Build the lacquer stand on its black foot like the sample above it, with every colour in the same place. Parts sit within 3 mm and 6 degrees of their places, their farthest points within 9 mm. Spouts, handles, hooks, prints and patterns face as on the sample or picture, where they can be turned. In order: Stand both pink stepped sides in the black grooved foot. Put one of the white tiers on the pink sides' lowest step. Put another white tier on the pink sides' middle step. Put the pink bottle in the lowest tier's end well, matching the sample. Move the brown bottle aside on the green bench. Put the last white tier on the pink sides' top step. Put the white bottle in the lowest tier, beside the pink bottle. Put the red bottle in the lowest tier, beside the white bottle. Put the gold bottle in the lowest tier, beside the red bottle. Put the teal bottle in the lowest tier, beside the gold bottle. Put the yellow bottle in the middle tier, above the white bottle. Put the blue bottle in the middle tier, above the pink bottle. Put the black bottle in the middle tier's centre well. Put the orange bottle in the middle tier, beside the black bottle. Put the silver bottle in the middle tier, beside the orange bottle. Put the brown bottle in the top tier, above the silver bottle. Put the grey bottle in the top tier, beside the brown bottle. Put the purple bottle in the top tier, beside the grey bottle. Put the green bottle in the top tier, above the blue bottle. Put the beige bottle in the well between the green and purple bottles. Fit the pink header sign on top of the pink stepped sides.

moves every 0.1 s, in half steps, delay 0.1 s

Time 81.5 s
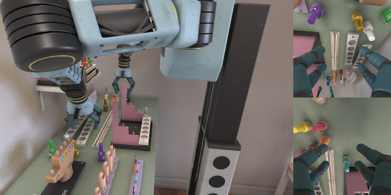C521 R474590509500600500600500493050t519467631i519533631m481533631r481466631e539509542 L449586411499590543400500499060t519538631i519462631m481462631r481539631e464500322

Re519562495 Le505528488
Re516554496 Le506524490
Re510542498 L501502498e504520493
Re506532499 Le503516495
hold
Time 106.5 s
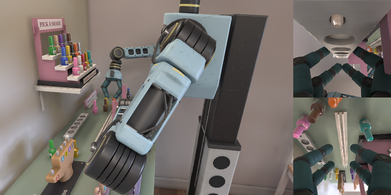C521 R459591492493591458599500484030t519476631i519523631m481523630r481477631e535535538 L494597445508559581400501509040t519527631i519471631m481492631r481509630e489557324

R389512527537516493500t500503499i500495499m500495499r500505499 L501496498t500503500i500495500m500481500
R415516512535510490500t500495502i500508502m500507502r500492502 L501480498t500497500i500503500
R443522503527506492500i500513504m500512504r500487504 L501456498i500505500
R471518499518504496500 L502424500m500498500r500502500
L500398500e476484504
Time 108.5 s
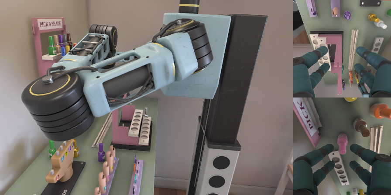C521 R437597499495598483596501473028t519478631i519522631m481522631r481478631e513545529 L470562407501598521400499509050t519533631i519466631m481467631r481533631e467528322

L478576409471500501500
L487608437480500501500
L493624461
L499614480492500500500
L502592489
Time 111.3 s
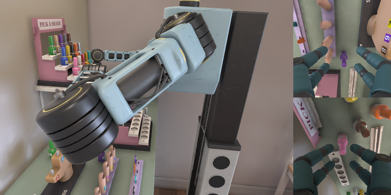C521 R437597499495598483596500473028t519478631i519522631m481522631r481478631e514543528 L465590389500600500400500509050t519533631i519466631m481467631r481533631e477531314

Re499466488 Le507468502
R502500500e499462488 Le507466504
Re499462486 Le507464504
Re499460486 Le508462506
Re496460484 Le508462506
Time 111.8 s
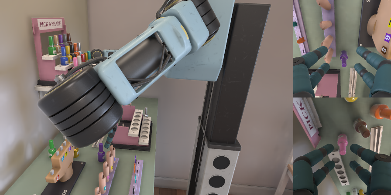C521 R437597499495598483596500473028t519478631i519522631m481522631r481478631e514536526 L465590389501600500400501509050t519533631i519466631m481467631r481533631e478525315

Re496460482 Le506462507
Re496460482 Le506462509
Re496460482 Le506462509
Re494460483 Le504462509
Re494464483 Le504466509
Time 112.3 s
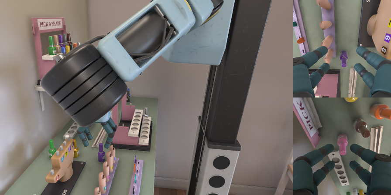C521 R437597499495598483596500473028t519478631i519522631m481522631r481478631e513526522 L465590389501600500400501509050t519533631i519466631m481467631r481533631e480516317

Re494468483 Le504468507
R502496500e494472485 Le504474507
Re495476487 L502496500e503478505
Le503482503
hold
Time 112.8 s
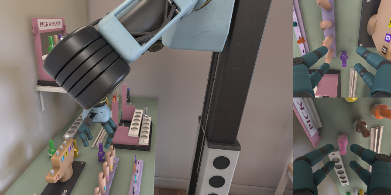C521 R437597499495598483596500473028t519478631i519522631m481522631r481478631e512522520 L465590389500600500400500509050t519533631i519466631m481467631r481533631e480511318

hold
hold
hold
R499494494500512498500
R495490489499528494500
R489490482495552489500
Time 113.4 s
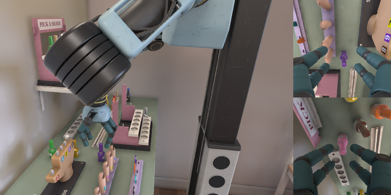C521 R436597499495598483595500470028t519478631i519522631m481522631r481478631e512520519 L465590389500600500400500509050t519533631i519466631m481467631r481533631e480510319

R484494477493568487500
R487498480493566487500
R489502482494552491500
R496502491497532495500
hold
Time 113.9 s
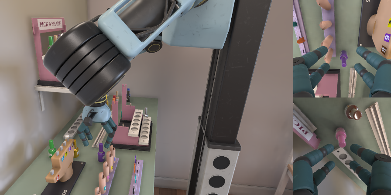C521 R434596495496598481578491438028t519478631i519522631m481522631r481478631e510522515 L465590389500600500400500509050t519533631i519466631m481467631r481533631e480510319

hold
hold
hold
R502518500t500506500i500495500m500494500r500505500
R502532500t500504500i500497500m500497500r500503500
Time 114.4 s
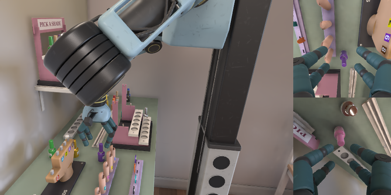C521 R434597495496598481573490433028t519478631i519522631m481522631r481478631e510523515 L465590389500600500400500509050t519533631i519466631m481467631r481533631e480510319

R502534500t500509497i500486496m500485495r500514496
R502524500t500505500i500496500m500495500r500504500
R502512500500500500500i500497501m500497501r500503501
Rt500496502i500504502m500499502r500501502
Rr500503501
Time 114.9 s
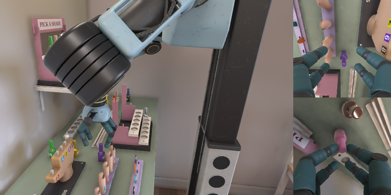C521 R434602495496598481573490433013t519486631i519515631m481513631r481486630e509524513 L465590389500600500400500509050t519533631i519466631m481467631r481533631e480510319

R502496500t500507498i500490497m500491497r500508497
R502476500t500518493i500477490m500479490r500520490
R502452500t500504500i500496500m500501500r500500501
R507424502500502500500t500505498i500491496m500495498r500506498
R518402506500504500500t500512494i500480490m500485492r500516492
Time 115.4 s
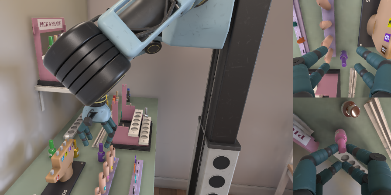C521 R434598495496598481573490433011t519487631i519514631m481507629r481492629e509523514 L465590389500600500400500509050t519533631i519466631m481467631r481533631e480510319

R539394515498510500500t500515492i500476487m500480489r500520489
R564400526498514500500t500513494i500480490m500484491r500516491
R594430539500522502500i500480491m500484492r500515492
R616460546500528502500t500512495
R626488546500532500500m500485492e619436558
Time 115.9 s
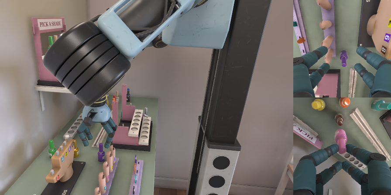C521 R444580500492598481567491426009t519488630i519513630m481505629r481494629e520517525 L465590389500600500400500509050t519533631i519466631m481467631r481533631e480510319

R625504542500532500500e610428548
R617510534500532500500i500481491e598426538 L501500498
R608512523502532500500
R603508510501532498500
R602508498503534495500t500511496m500486493r500514493
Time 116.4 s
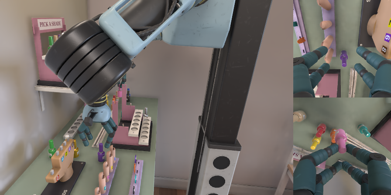C521 R467581508487598484548492413009t519488630i519513630m481505629r481494629e542503535 L465590389500600500400500509050t519533631i519466631m481467631r481533631e480509319

R606504472502542493500e579476487
R608502445504550491500
R595494416506558490500i500482492m500487493r500513493
R577488393505562488500i500483492
R556484375504568491500t500510496i500484493m500488494r500512494e542572436
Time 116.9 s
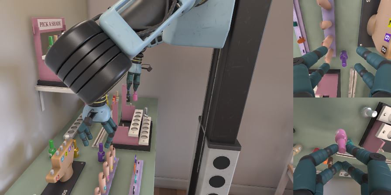C521 R487582499488599491517493402009t519487630i519512630m481505629r481494629e558498533 L465590389500600500400500509050t519533631i519466631m481467631r481533631e480509319

R544484368503574495500e538588419
R536484366501578498500e537596398
R530484367500580500500m500489494e534594383
R526482370500580502500r500511494
R524484371501580504500
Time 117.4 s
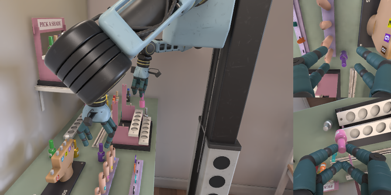C521 R496579474489599499466495406009t519487630i519512630m481505629r481494629e566515516 L465590389500600500400500509050t519533631i519466631m481467631r481533631e480509319

R523484373503582503500
R521486374503582503500
R523492371505584505500
R523504371505584505500
R519530380505576505500
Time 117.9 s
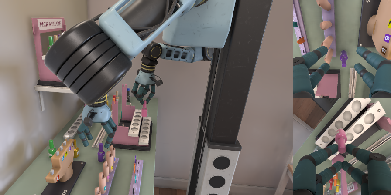C521 R501578446489599510417496444009t519487630i519512630m481505629r481494629e571528482 L465590389500600500400500509050t519533631i519466631m481467631r481533631e480509319

R516554397505564503500
R512564431502544501500
R509562461
R505544485
R503524497498504500500
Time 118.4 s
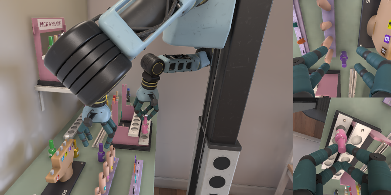C521 R503588432491598516404496471009t519487630i519512630m481505629r481494629e570528467 L465590389500600500400500509050t519533631i519466631m481467631r481533631e480509319

hold
hold
hold
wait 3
R501500504
hold
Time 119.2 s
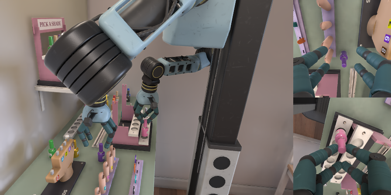C521 R503589431492599515404496472009t519487630i519512630m481505629r481494629e570528467 L465590389500600500400500509050t519533631i519466631m481467631r481533631e480509319

hold
hold
R500508502500494500500
R498516500500490500500
R498524500
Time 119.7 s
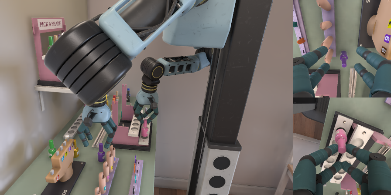C521 R503591432491599515405496470009t519487630i519512630m481505629r481494629e570529468 L465590389500600500400500509050t519533631i519466631m481467631r481533631e480509319

R500526502500494500500
hold
R502510501
hold
hold
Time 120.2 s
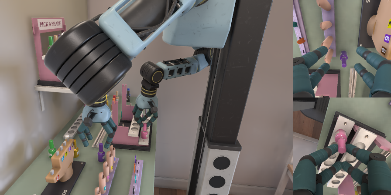C521 R502594432491598515406496467009t519487630i519512630m481505629r481494629e569529468 L465590389500600500400500509050t519533631i519466631m481467631r481533631e480509319

hold
Rt500505498i500492496m500494497r500506497
Rt500500499i500499500m500500501r500499500
Rt500498500i500502500m500502500r500498500
Rt500496500i500504500m500504500r500496500
Rt500491500i500509500m500513500r500489500
Rt500491500i500509500m500513501r500488501
Rt500496500i500505500m500511501r500490501
Rm500507501r500494501
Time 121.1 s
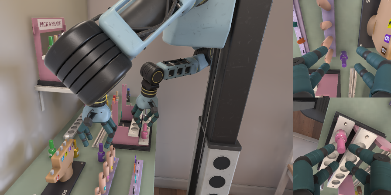C521 R502594432491599515406496467026t519478630i519520631m481515630r481484630e569529468 L465590389500600500400500509050t519533631i519466631m481467631r481533631e480509319

R500490502t500501501
R500472502
R502460518500494500500
R503458547500486502500
R506468585502476501500
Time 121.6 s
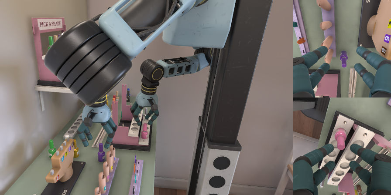C521 R502591432491599514406496467028t519478631i519522631m481522631r481478631e569529469 L465590389500600500400500509050t519533631i519466631m481467631r481533631e480509319

R508484619505466503500
R507496640505458503500
R505504651505452503500
R499506650503446503500
R490508648503440505500
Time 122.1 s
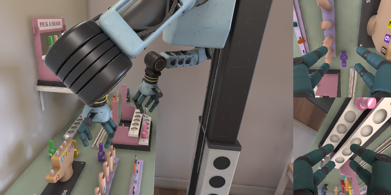C521 R503588454486598513416495446028t519478631i519522631m481522631r481478631e574524490 L465590389500600500400500509050t519533631i519466631m481467631r481533631e480509319

R479510643503432503500
R464510634503424503500
R449510621503416503500
R431510607502408501500
R416510586502402501500
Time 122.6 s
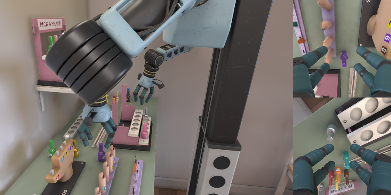C521 R499590483479598506451495413028t519478631i519522631m481522631r481478631e567508521 L465590389500600500400500509050t519533631i519466631m481467631r481533631e480509319

R404510564502400500500
R396508546502398500500
R394506530503398497500e412512517
R392502522501396498500e421532498
R393500515501394498500
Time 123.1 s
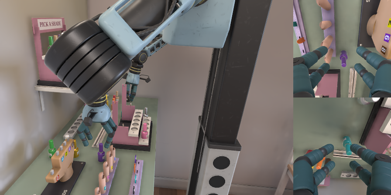C521 R480593495480598492518496402028t519478631i519522631m481522631r481478631e545500536 L465590389500600500400500509050t519533631i519466631m481467631r481533631e480509319

R393494515500390498500
R396488519500388498500
R403476525499390496500
R417464532499396494500
R436472534498412492500
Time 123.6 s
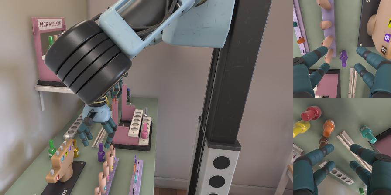C521 R459592500493598482580495440028t519478631i519522631m481522631r481478631e529508533 L465590389500600500400500509050t519533631i519466631m481467631r481533631e480509319

R457498533498430492500
R473526525499452494500
R487546515501472498500
R496544507502486500500
hold
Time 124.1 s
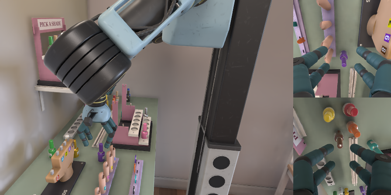C521 R450593506507598480598489482028t519478631i519522631m481522631r481478631e517512528 L465590389500600500400500509050t519533631i519466631m481467631r481533631e481509319

R502512500
hold
hold
hold
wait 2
R501498498
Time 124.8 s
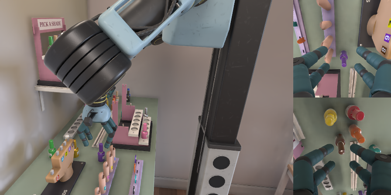C521 R449597506507598481598490484028t519478631i519522631m481522631r481478631e516514526 L465590389500600500400500509050t519533631i519466631m481467631r481533631e481509319

hold
R501498496
hold
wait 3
R501518479t500511499i500489500m500489500r500511500
R499534463t500507498i500492498m500492498r500508498
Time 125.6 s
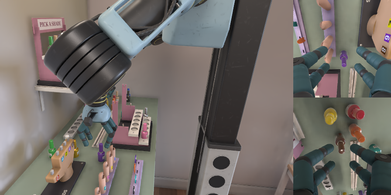C521 R449597505507598481598490484023t519480631i519520631m481520631r481480631e516514526 L465590389500600500400500509050t519533631i519466631m481467631r481533631e481509319

R497534464t500504500i500497500m500497500r500503500
R498522476t500504501i500497501m500496501r500503501
Rt500503501m500498501
R503504497t500504500i500497501m500496501r500504501
R504502499t500506498i500491497m500492497r500508497
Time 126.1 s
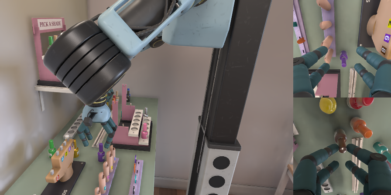C521 R449602500507598481598490484012t519487632i519515632m481514631r481486631e514517523 L465590389500600500400500509050t519533631i519466631m481467631r481533631e481509319

R502498500t500513494i500480490m500482491r500517491
R502478500t500514493i500477488m500481490r500518490
R500450500500502500500t500511495i500482492m500490495r500510495
R502410501500512500500t500509496i500485493m500493497r500507497
R503382503500526502500r500506497
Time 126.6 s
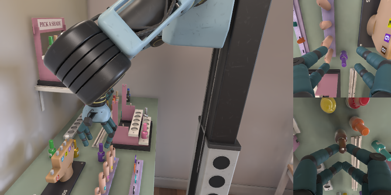C521 R449596501507598481598490483009t519488631i519513631m481506628r481494628e515514525 L465590389500600500400500509050t519533631i519466631m481467631r481533631e481509319

R508384508499552502500i500486493m500494497
R513406511499580502500
R520442516499606502500
R525472519500622502500i500484493m500493496r500507496
R532490521500630502500t500510496m500492496r500508496e561468524
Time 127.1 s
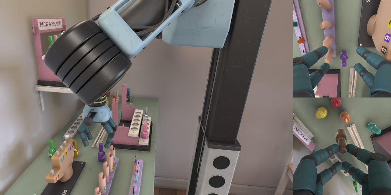C521 R450579503496598481580492441009t519488631i519514630m481506628r481494628e523507533 L465590389500600500400500509050t519533631i519466631m481467631r481533631e481509319

R541498523500632502500i500483493e559466521
R551500525501634504500i500483492m500491495e558460521
R561500524503632503500
R573502522502632501500
R579502520502632500500
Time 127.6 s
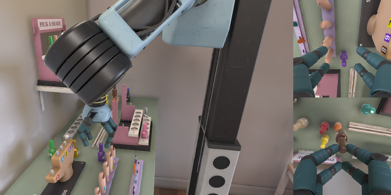C521 R459579508481598494502494400009t519488631i519514630m481506628r481494628e535499538 L465590389500600500400500509050t519533631i519466631m481467631r481533631e481509319

R581504520500632500500t500511495i500482492r500509495
R581506520500632498500e537482501
R575510519500628498500
R568522517500620498500m500490495r500510495
R553552514501596498500i500481491
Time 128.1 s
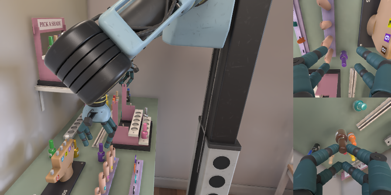C521 R474581513484598510423495436009t519489630i519514630m481506628r481494628e543492540 L465590389500600500400500509050t519533631i519466631m481467631r481533631e480509319

R539584509501570498500
R525592502500542498500
R514580497
R507550496500508500500
R503526497
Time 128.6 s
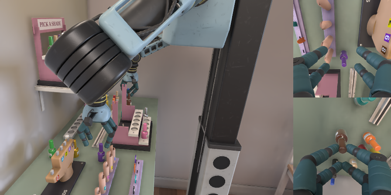C521 R481596515491598515404496471009t519488630i519513630m481506628r481494628e549505532 L465590389500600500400500509050t519533631i519466631m481467631r481533631e480509319

hold
hold
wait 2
R504504499500500502500
R504512499
R504518499
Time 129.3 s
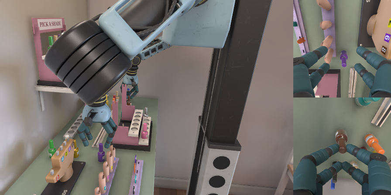C521 R481598515491598516404496472009t519488630i519513630m481506628r481494628e549508531 L465590389500600500400500509050t519533631i519466631m481467631r481533631e480509319

R503518497500500502500
R501516498
R501512498
hold
hold
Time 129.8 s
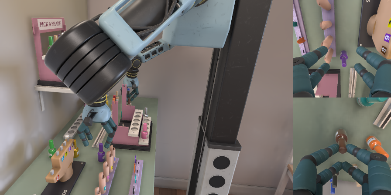C521 R481602515490598516404495472009t519488630i519513630m481506628r481494628e549510529 L465590389500600500400500509050t519533631i519466631m481467631r481533631e480509319

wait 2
Rt500506498i500490496m500494498r500505498
R502500500t500501500i500501500m500501500r500501500
Rt500498500i500502500m500502500r500498500
Rt500496500i500504500m500504500r500496500
Rt500489500i500510500m500511501r500488501
Rt500477500i500523500m500525502r500475502
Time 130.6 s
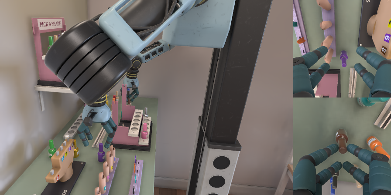C521 R481602515490598516404495472016t519485631i519517631m481509628r481491628e549510529 L465590389500600500400500509050t519533631i519466631m481467631r481533631e480509319

Rt500478500i500520500m500526502r500474502
Rt500486500m500520501r500480501
Rr500489501
Ri500502500
Rm500503500
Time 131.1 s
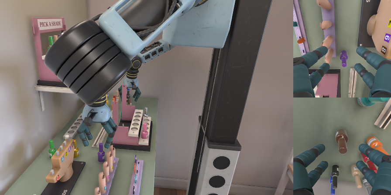C521 R481602515490598516404495472060t519462631i519538631m481537631r481463631e549510529 L465590389500600500400500509050t519533631i519466631m481467631r481533631e480509319

hold
R502488500r500499500
R501468498
R496448493496502499500
R484432485491506496500
R460444472479512491500
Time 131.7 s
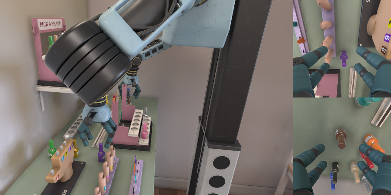C521 R481597514490598515404495472060t519462631i519538631m481538631r481462631e549508531 L465590389500600500400500509050t519533631i519466631m481467631r481533631e480509319

R432472455468518485500
R405504438457524484500
R386526429451526483500
R377536423449524485500
R374542421450524489500
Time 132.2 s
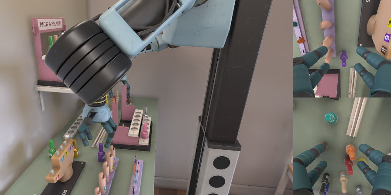C521 R463596503502599487401501489060t519462631i519538631m481538631r481462631e534520523 L465590389500600500400500509050t519533631i519466631m481467631r481533631e480509319

R375544423455522494500
R376544427461522499500
R374540429471518501500
R375532431482516504500
R387530441493512506500
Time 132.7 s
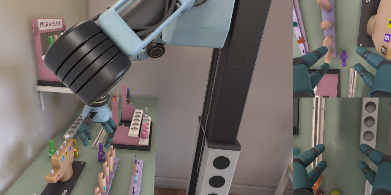C521 R437604488502592462400503503060t519462631i519538631m481538631r481462631e508527506 L465590389500600500400500509050t519533631i519466631m481467631r481533631e481509319

R416532457501508506500
R448530473
hold
R493510498
hold
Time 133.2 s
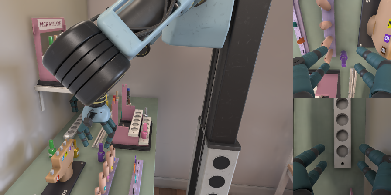C521 R425609482498592462400501506060t519462631i519538631m481538631r481462631e495524497 L465590389500600500400500509050t519533631i519466631m481467631r481533631e481509319

hold
R502500500
hold
R502502500t500506500i500494500m500494500r500506500
R504516499t500512500i500488500m500488500r500512500
R504530499t500512500i500488500m500488500r500512500
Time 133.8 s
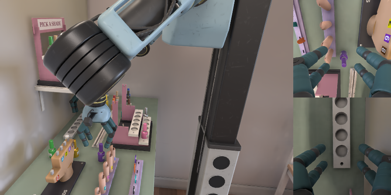C521 R425610482498593462400500506054t519465631i519536631m481536631r481464631e495524497 L465590389500600500400500509050t519533631i519466631m481467631r481533631e481509319

R504530499t500511500i500488500m500488500r500512500
R504520499502500501500t500504499i500494499m500495499r500506499
R502510500t500511497i500483496m500483496r500517495
Rt500517494i500474490m500472490r500529489
Rt500518493i500474488m500469487r500531486
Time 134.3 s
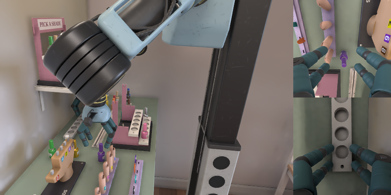C521 R425614482498593463400500506019t519482629i519517629m481525630r481475631e491523494 L465590389500600500400500509050t519533631i519466631m481467631r481533631e481509319

Rt500508497i500487494m500474490r500527489
Rt500487505i500518507m500497500r500504500
R506500501m500496501
R525500500500504500500t500490504r500505501
R548500505500508500500m500494500r500507500
